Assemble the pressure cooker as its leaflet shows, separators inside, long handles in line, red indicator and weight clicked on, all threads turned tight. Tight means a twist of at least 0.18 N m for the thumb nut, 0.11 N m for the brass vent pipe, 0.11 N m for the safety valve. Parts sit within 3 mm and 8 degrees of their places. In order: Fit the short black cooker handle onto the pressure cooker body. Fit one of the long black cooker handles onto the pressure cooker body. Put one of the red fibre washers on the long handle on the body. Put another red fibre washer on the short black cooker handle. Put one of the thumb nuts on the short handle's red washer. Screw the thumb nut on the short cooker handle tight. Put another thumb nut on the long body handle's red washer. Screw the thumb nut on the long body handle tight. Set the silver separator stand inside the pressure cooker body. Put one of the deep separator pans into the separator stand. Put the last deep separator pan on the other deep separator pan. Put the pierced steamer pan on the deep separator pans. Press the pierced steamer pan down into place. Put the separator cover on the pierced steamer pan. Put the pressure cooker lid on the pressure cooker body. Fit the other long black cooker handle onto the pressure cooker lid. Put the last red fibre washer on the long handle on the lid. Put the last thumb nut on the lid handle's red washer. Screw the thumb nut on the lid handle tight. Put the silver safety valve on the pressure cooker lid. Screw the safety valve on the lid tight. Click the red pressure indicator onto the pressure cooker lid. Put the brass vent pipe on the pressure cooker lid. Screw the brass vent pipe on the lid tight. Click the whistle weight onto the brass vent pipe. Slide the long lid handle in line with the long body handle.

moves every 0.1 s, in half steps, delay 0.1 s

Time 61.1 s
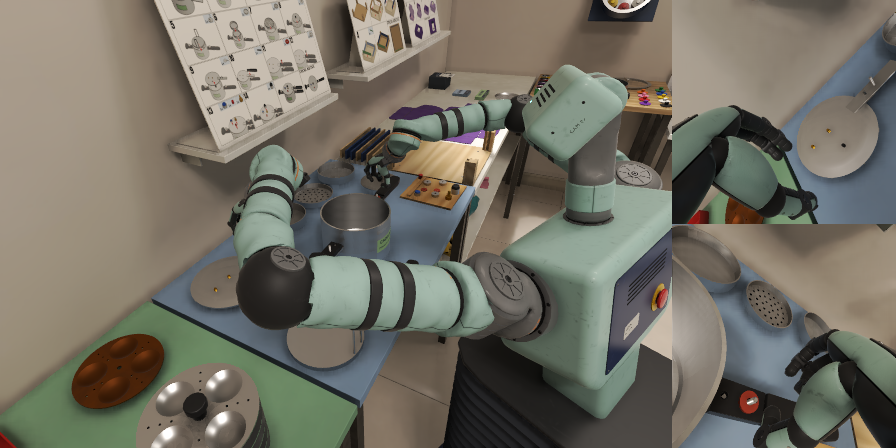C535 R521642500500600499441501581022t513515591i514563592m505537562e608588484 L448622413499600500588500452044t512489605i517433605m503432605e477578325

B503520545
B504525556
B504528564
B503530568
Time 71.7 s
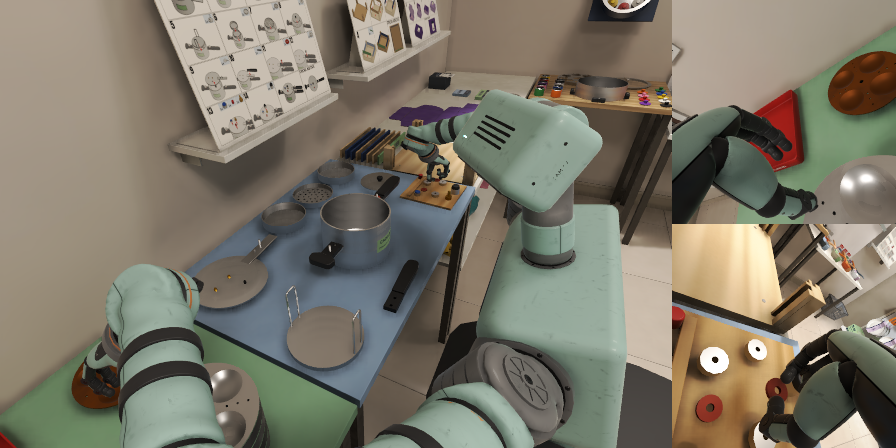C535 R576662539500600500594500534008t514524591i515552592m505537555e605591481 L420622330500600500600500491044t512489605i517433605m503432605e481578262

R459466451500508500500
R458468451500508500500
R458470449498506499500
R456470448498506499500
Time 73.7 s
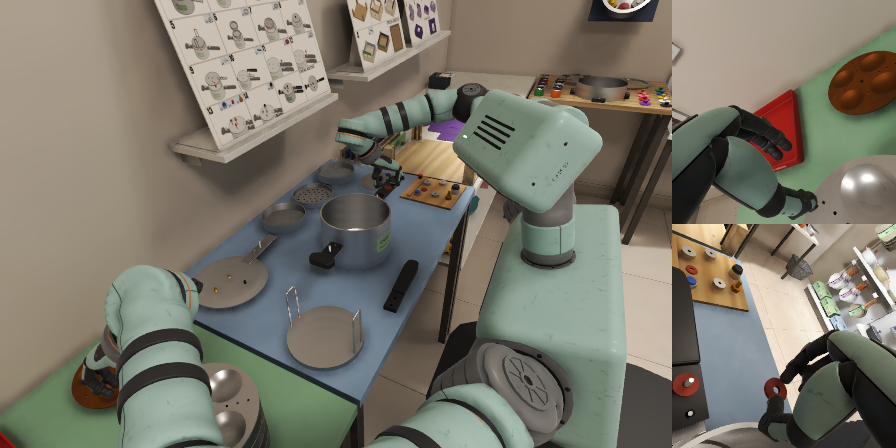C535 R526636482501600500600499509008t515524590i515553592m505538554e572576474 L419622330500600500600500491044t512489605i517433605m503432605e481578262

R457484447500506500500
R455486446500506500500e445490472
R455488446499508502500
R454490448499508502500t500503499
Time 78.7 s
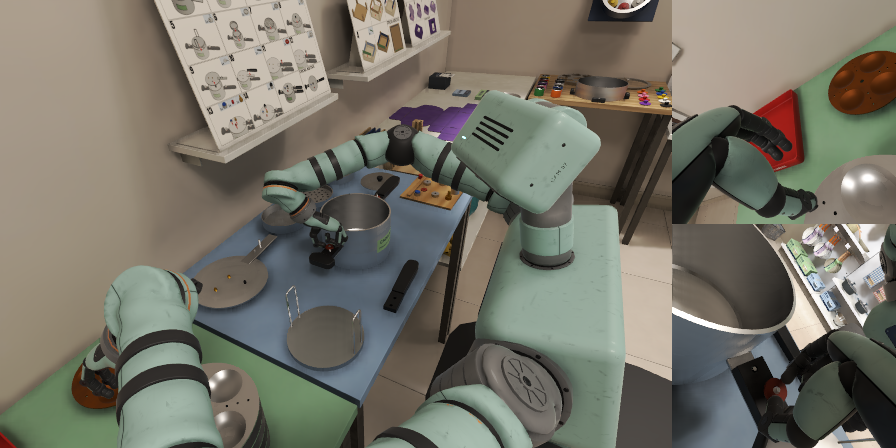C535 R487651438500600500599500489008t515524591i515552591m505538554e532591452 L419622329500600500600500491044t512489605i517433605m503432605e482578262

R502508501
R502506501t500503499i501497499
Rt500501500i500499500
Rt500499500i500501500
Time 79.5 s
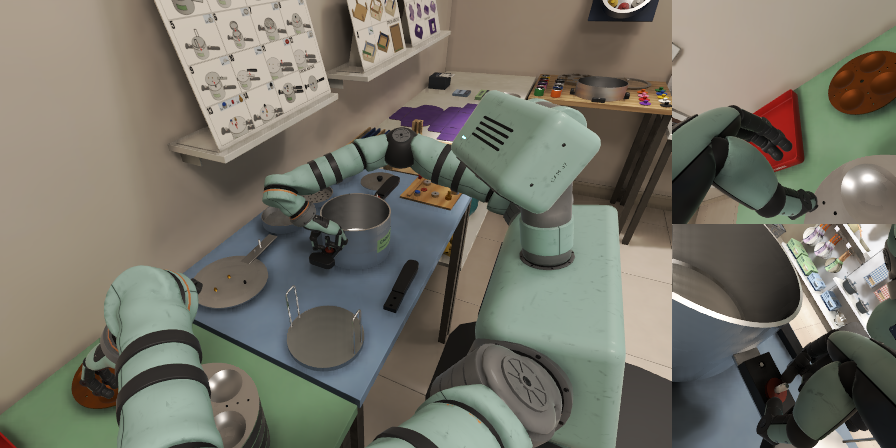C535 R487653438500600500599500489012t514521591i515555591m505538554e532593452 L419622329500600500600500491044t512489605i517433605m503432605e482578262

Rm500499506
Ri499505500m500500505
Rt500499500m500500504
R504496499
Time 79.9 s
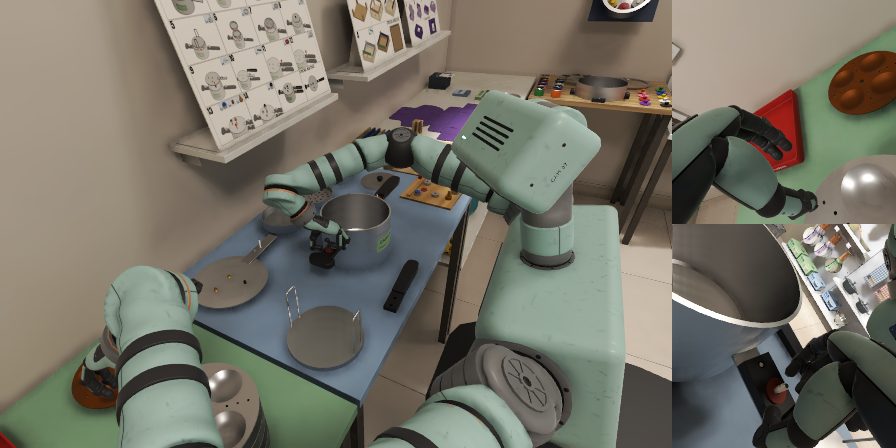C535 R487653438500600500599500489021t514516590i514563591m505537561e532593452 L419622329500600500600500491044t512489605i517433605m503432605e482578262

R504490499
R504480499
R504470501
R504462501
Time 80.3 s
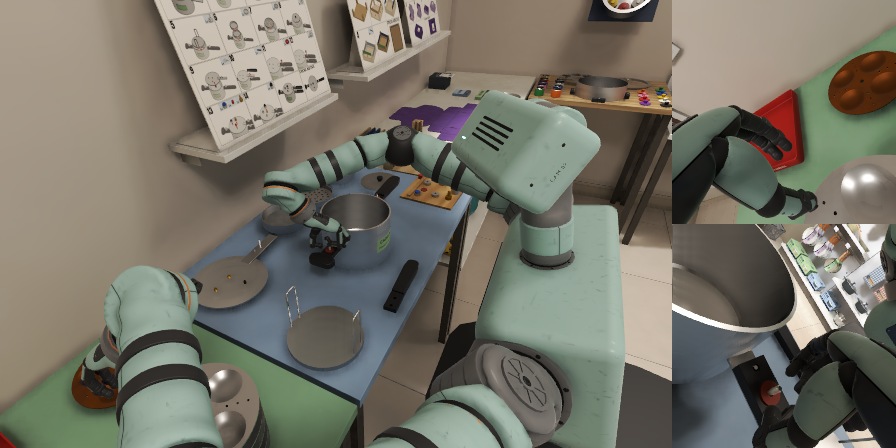C535 R487649438500600500599500489022t514515590i514563591m505537562e532590452 L419622329500600500600500491044t512489605i517433605m503432605e482578262

R504458499
R504460499
R504476501
R504490501
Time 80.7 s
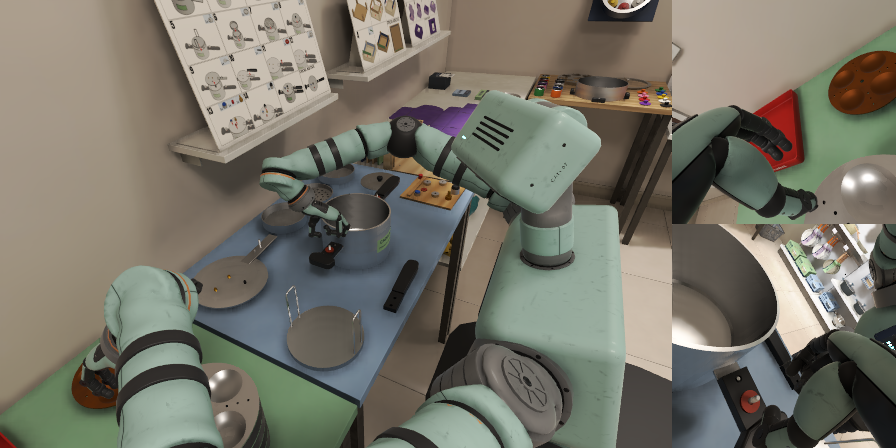C535 R487642438500600500599500489022t514515590i514563591m505537562e533585451 L419622329500600500600500491044t512489605i517433605m503432605e482578262

hold
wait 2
Rt500499503i500503505m500500504
Rt500492510i501511511m499504519
Rt502482513i503520513m499523537
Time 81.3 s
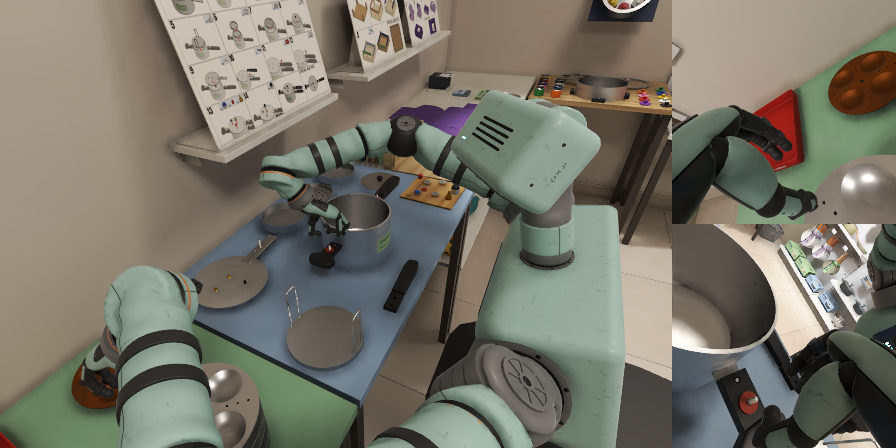C535 R487642438500600500599500489023t514515592i513565594m505536564e533585451 L419622329500600500600500491044t512489605i517433605m503432605e482578262

Rt501477510i504522508m500544538
Rt501481504i504512503m501545525
Rt498490501i504503501m502535509
Ri503502500m501518501
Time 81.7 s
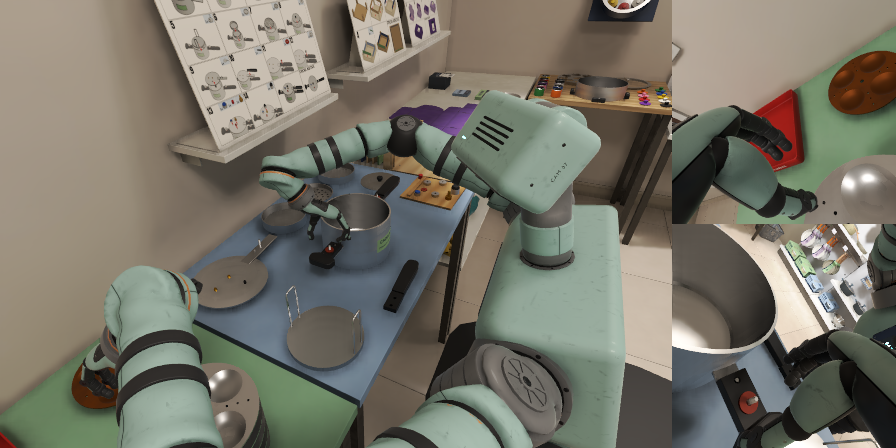C535 R487642438500600500599500489077t515492604i517587605m505577605e533585451 L419622329500600500600500491044t512489605i517433605m503432605e482578262

Rt498498500
hold
R504496501t499506501i501497501m500498500
R511486507500498500500t500512502i500492501m500492500
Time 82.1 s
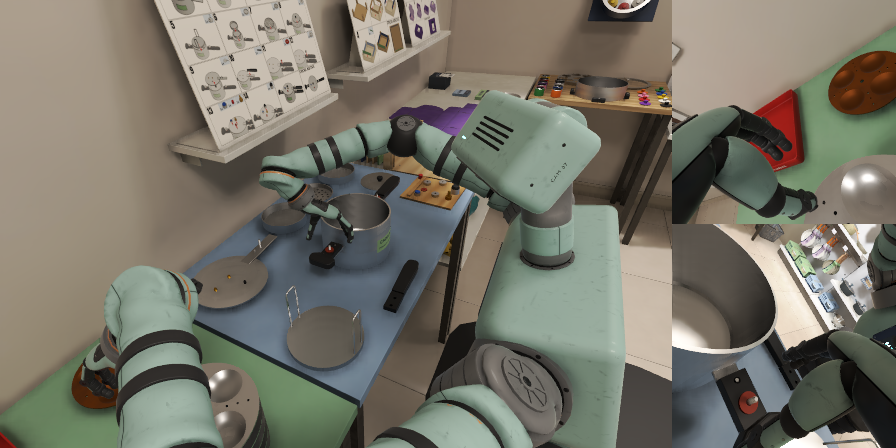C535 R487642438500600500599500489080t513489603i520588605m506589606e533585451 L419622329500600500600500491044t512489605i517433605m503432605e482578262

R519472515500496500500t500513501i500488500m500489499
R536458535500494500500m500489500
R555454555500492500500t500507500m500488500
R568462569500490500500i500495499m500488500
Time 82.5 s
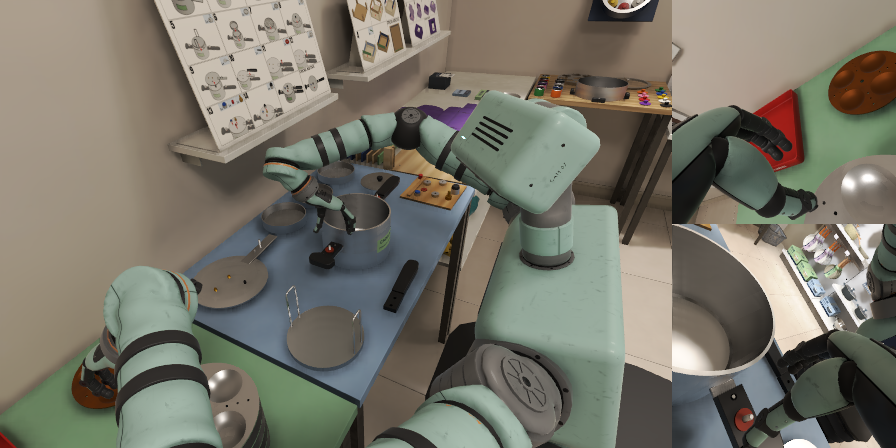C535 R492635444500600500600500492061t513503607i520575606m506578605e541577455 L419622329500600500600500491044t512489605i517433605m503432605e482578262

R576476577500488500500t500502498m500489500
R578486579501488498500t500506499i500494500m500495500e568484546
R578494579501490498500t500508500i500495500m500497500e567490541
R578502579501490498500t500504500i500495500
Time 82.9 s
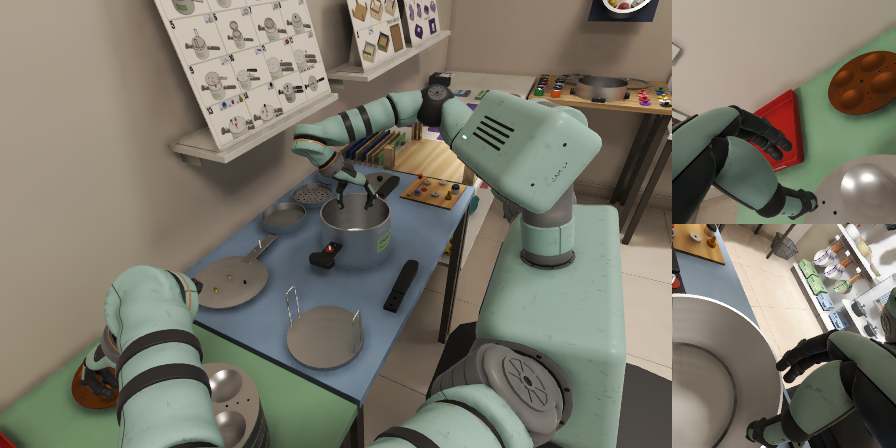C535 R508630461499600500600501501048t513508605i520570605m506567605e557572466 L419622329500600500600500491044t512489605i517433605m503432605e482578262

R578506579501488498500t500499500i501500500
R578510579500488500500t500507499i500496500m500495499
R578514579500490500500t500501500i500499500m500499500
R576516579501490498500t500506500i500496500m500497500
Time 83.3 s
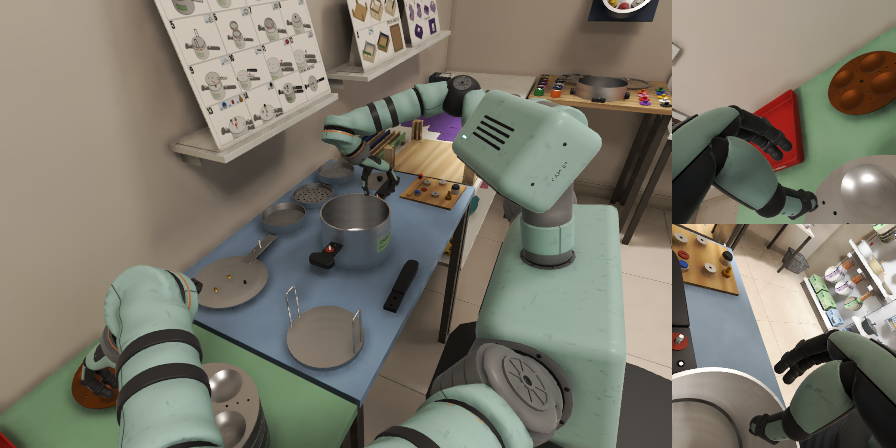C535 R526633480499600499600501510038t513514604i520566605m505563605e574571473 L419622329500600500600500491044t512489605i517433605m503432605e482578262

R576518579502488499500t500499500i501500500m500502500
R576522579502488499500i501500500m500502500
R576522577502488499500i500501500
R574524577502490501500
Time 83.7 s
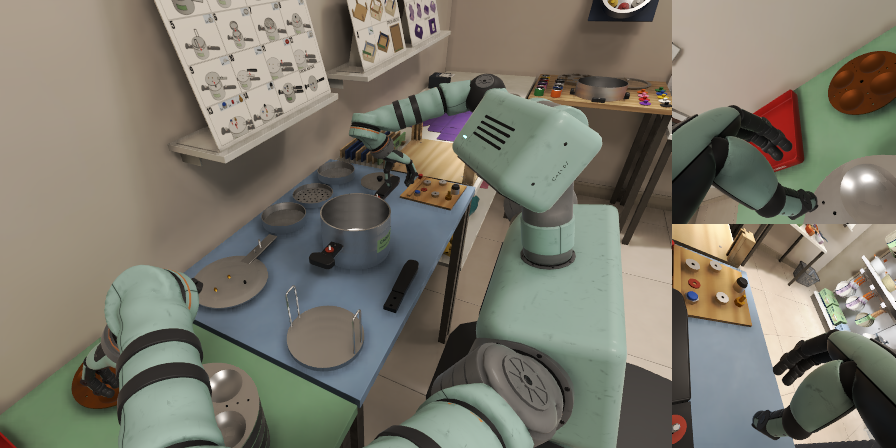C535 R540637496500600499598500517039t513514604i521565605m506565605e588574476 L420622330500600500600500491044t512489605i517433605m503432605e482578262

R574528577502490501500e552530514
R574530577502488499500e550536514
R574532577502488499500e545534510
R572534576502488501500e539534509
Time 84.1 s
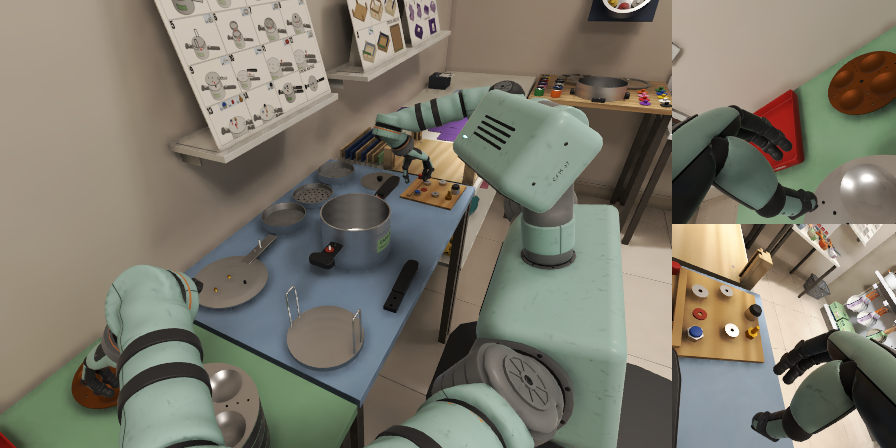C535 R556644513500600499597500525040t513513604i520566605m506566605e600580479 L420622330500600500600500491044t512489605i517433605m503432605e481578262

R571536574502490501500
R567538566502490499500
R558536560502490501500
R542528543502492501500
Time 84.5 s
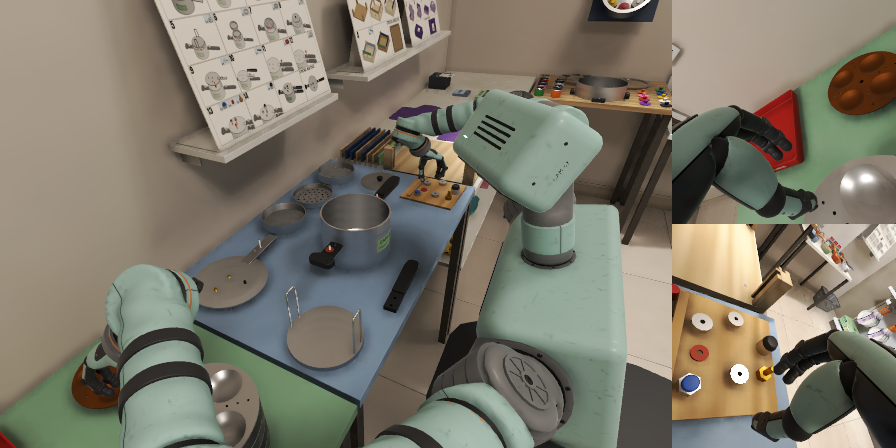C535 R571653528500600499594500533040t513513604i520566605m506566605e607586480 L420622330500600500600500491044t512489605i517433605m503432605e481578262

R527518524
R512508510
R504500501
hold
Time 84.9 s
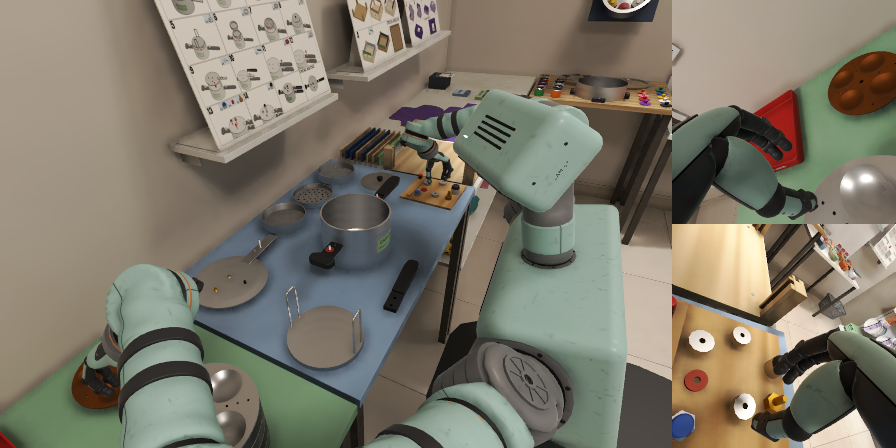C535 R575657533500600499594500535040t513513604i520566605m506566605e607587480 L420622330500600500600500491044t512489605i517433605m503432605e481578262

hold
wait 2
R499496498
hold
hold
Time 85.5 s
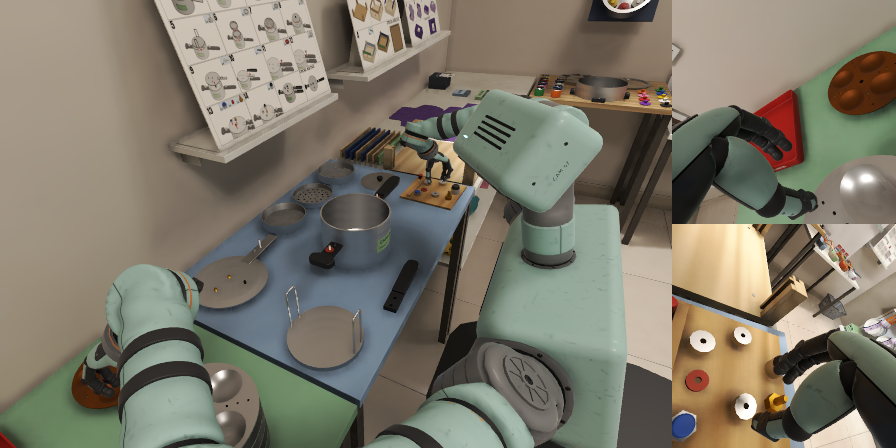C535 R575657533500600500594500535040t513513604i520566605m506566605e607587480 L420622330500600500600500491044t512489605i517433605m503432605e481578262

hold
R503516497
R503536497
R502542499
R502540499502498501500
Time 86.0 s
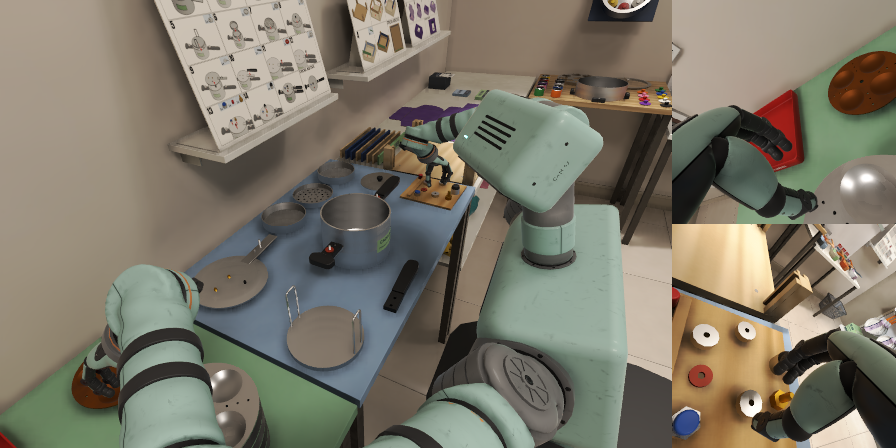C535 R575663533500600499594500535040t513513604i520566605m506566605e605589481 L420622330500600500600500491044t512489605i517433605m503432605e481578262

R501528498
R501516496
R503510497
R502508499
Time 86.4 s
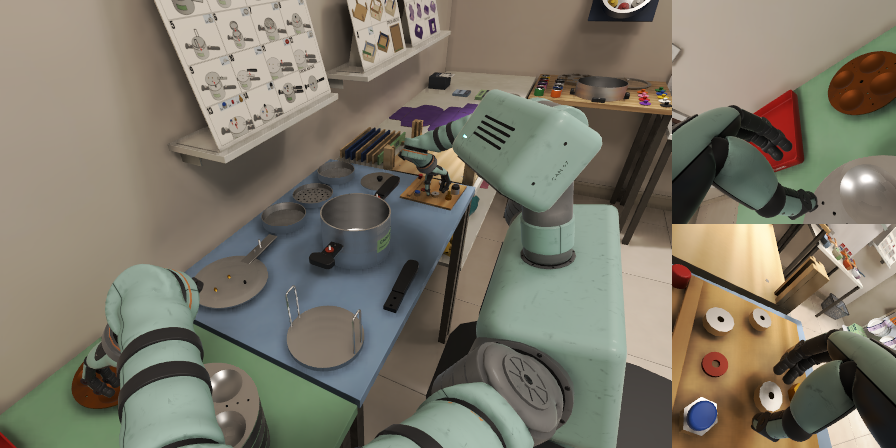C535 R575669533500600500593500536040t513513604i520566605m506566605e604590481 L420622330500600500600500491044t512489605i517433605m503432605e481578262

hold
R501500498
Rt500503500i500497500m500497500
Rt500505500i500495500m500495500
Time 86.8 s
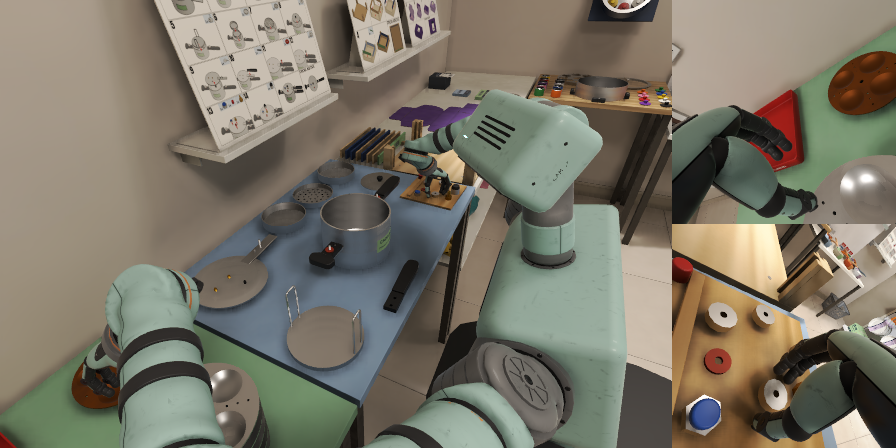C535 R575671533500600500593500536040t513513604i520566605m506566605e604591482 L420622330500600500600500491044t512489605i517433605m503432605e481578262

Ri500495500
Rt500505500i500495500m500495500
Rt500504500i500495500m500495500
Rt500504500i500495500m500495500
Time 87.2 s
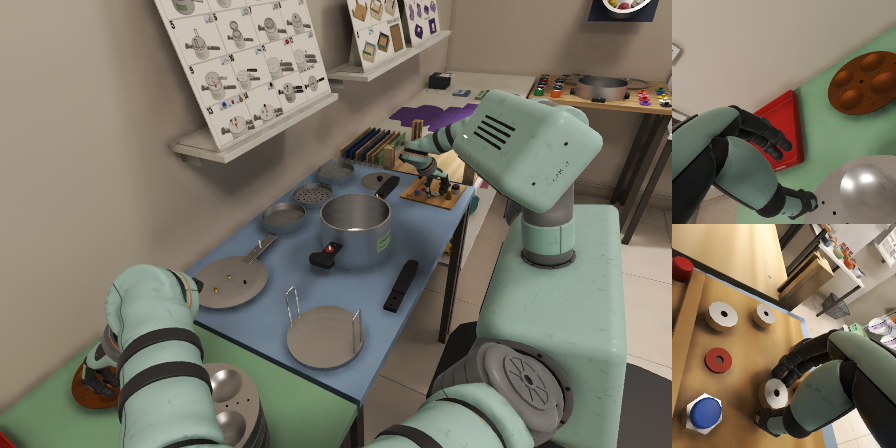C535 R575671533500600500593500536029t513518604i520560605m505560605e604591482 L420622330500600500600500491044t512489605i517433605m503432605e481578262

Rt500504500i500495500m500495500
Rt500504500i500495500m500495500
Rt500502500i500495500m500495500
Rt500503499i500499499m500499499
Rt500508498i499497499m500498499
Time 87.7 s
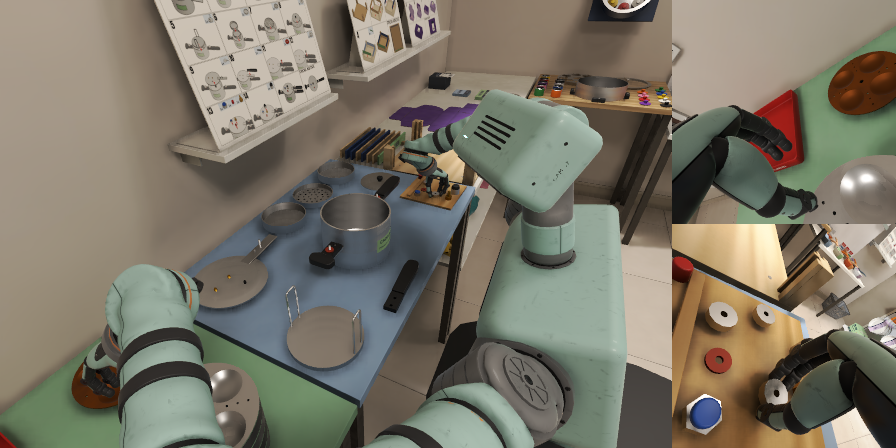C535 R575671533500600500593500536021t513520605i520554606m506554606e604591482 L420622330500600500600500491044t512489605i517433605m503432605e481578262

Rt501513497i499496499m500496498
R502494499t501513497i499495499
R502488499i499493498m499494498
R501480498t501512497m499493498
